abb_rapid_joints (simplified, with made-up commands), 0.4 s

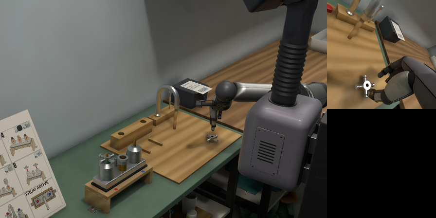R joints 141 108 27 131 -146 -90 92, 367 -377 82, 0 1 -100, 51 -86 -1, 19, tips 13 17 105, 13 61 106, 5 36 63, -8 34 55. Torso joints 772. Base. Camera -210 1127 928, 41 -79 -45, -87 -49 7
MoveAbsJ [140.6,107.7,27.3,131.1,-145.6,-89.6,91.6], v10, fine, tool0;
g_MoveTo 18.6;
Set_thumb [13.0,17.5,104.5];
Set_index [12.8,61.1,105.6];
Set_middle [5.4,36.2,62.5];
Set_ring [-8.5,34.3,54.8];
Set_torso [772.1];
Set_base [0.0,0.0,0.0];

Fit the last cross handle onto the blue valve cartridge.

MoveAbsJ [138.5,109.3,25.6,128.6,-149.3,-85.6,91.4], v80, fine, tool0;
g_MoveTo 18.7;
Set_thumb [13.1,16.9,104.5];
Set_index [12.7,61.0,105.6];
Set_middle [5.4,36.3,62.7];
Set_ring [-8.5,34.2,54.2];
Set_base [0.1,0.0,0.0];
